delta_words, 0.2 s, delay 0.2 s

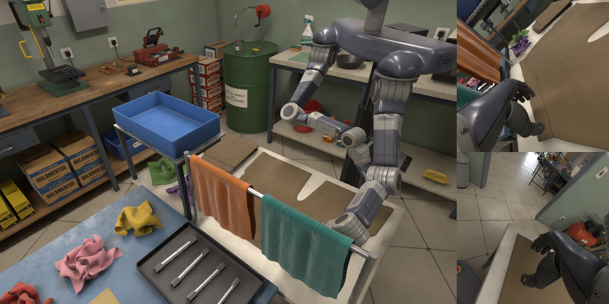R 524 780 771, 1 100 -1, 57 -2 -82, 60, tips 15 10 125, 21 84 125, 4 84 125, -12 85 122, -27 83 111. L 199 771 522, -2 100 2, 76 3 -65, 60, tips 15 -9 124, 21 -84 125, 4 -85 125, -12 -85 122, -27 -87 109. Base. Camera 845, -3 58 81, 100 5 0

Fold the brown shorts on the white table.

R right 33 down 30 near 30 ccw 3 close 1t500500500i500500500m500500500r500500500l499504498 L left 3 down 37 near 10 cw 1t500500500i500500500m500501500r500500500 B500500500
